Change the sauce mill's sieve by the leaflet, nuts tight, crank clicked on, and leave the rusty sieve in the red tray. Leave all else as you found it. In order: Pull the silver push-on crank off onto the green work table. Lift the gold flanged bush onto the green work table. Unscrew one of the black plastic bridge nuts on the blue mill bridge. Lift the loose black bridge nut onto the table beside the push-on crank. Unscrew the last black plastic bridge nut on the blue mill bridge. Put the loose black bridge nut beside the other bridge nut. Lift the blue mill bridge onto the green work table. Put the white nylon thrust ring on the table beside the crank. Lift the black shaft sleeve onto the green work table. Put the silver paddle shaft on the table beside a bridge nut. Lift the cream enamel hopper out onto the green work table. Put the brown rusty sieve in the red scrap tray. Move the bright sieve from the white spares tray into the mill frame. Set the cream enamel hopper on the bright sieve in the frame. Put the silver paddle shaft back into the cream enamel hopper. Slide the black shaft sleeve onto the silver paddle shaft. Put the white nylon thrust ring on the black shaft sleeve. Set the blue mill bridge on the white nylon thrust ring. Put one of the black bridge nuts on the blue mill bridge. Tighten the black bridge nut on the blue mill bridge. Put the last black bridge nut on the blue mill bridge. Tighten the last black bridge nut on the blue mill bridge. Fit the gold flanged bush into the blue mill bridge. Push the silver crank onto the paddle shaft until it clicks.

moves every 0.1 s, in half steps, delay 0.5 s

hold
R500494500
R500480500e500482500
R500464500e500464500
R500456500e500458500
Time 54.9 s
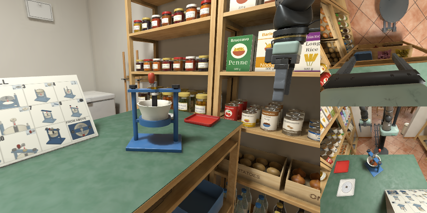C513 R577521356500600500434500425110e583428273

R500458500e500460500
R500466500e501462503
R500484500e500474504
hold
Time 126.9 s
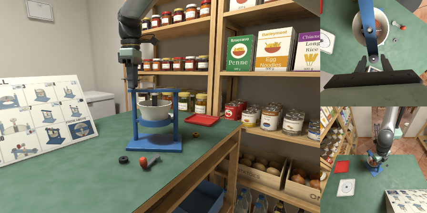C513 R474518404500600500465500406042e521444328

R500500500500604500500
R500500500500604500500
R500500500500606500500
R500502500500606500500
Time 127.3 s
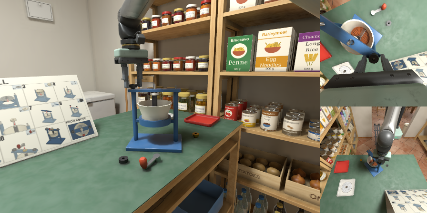C513 R474518404500600500412500453042e518444326

R500500500500606500500
R500500500500606500500
R500500500500606500500
R500500500500606500500
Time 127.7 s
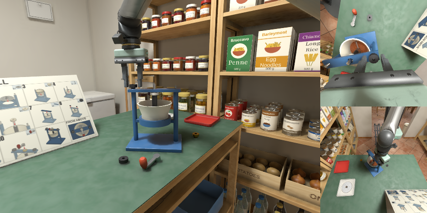C513 R474518404500600500405500531042e514445324

R500500500500606500500
R500500500500604500500
R500500500500596500500
R500500500500560500500
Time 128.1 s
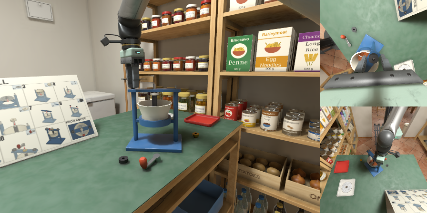C513 R474518404500600500468500595042e508446322

R500500500500520500500
hold
hold
R500500500500500500460
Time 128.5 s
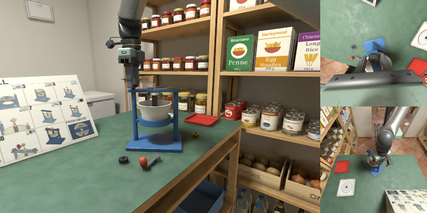C513 R474518404500600500545500589042e505448320

R500500500500500500460
R500500500500500500471
hold
R500500500500476500500
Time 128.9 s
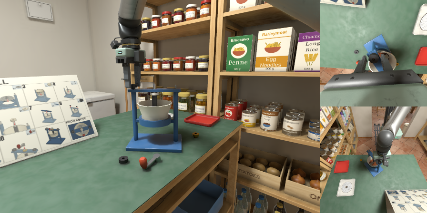C513 R474518404500600500553500585042e504448320

R500500500500432500500
R500500500500404500500
R500500500500396500500
R500500500500394500500
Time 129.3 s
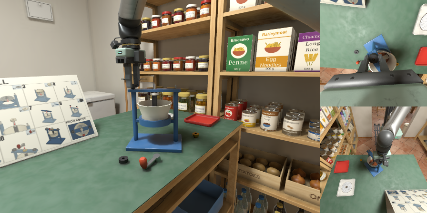C513 R474518404500600500553500585028e504448320

R500500500500394500500
R500500500500394500500
R500500500500394500500
R500500500500394500500
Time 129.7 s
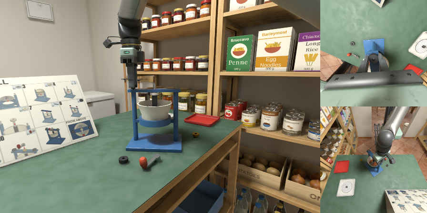C513 R474518404500600500501500600028e506447321

R500500500499394502500
R500500500499394502500
R500500500500394500500
R500500500500396500500
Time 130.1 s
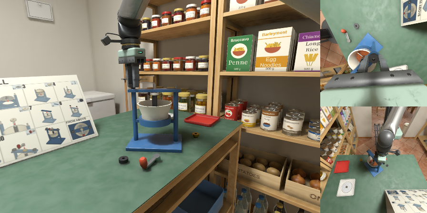C513 R474518404501600500421500561028e512446323

R500500500499394502500
R500500500499394502500
R500500500500394500500
R500500500500394500500
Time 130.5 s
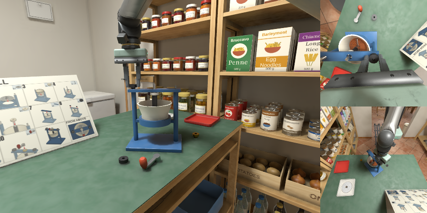C513 R474518404500600500400500494028e515445325

R500500500499394502500
R500500500500394500500
R500500500500394500500
R500500500498396499500
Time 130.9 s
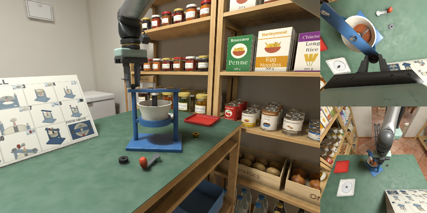C513 R474518404500600500444501417028e520444328

R500500500500396500500
R500500500500394500500
R500500500498394499500
R500500500500394500500
